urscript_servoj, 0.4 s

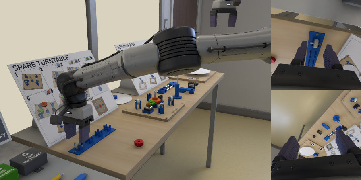R joints 115 -3 -94 63 -66 96 -113, 532 101 1175, 0 0 -100, 0 100 0, 94. L joints 50 90 -76 55 105 -69 -88, 292 823 855, 0 0 -100, 76 65 0, 44. Torso joints 287. Base. Camera -443 905 1217, 90 -34 -29, -36 -93 -1
servoj([1.9997, -0.0512, -1.6369, 1.1063, -1.1472, 1.6837, -1.9742]) # right
rq_move(0) # right
servoj([0.8768, 1.5762, -1.3183, 0.9617, 1.8393, -1.2102, -1.5300]) # left
rq_move(136) # left
set_torso([0.287])
set_base([0.000, 0.000, 0.0000])

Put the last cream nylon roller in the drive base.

servoj([0.8319, 1.5290, -1.3454, 0.9089, 1.8822, -1.1505, -1.5572]) # left
set_base([0.000, 0.000, 0.0004])
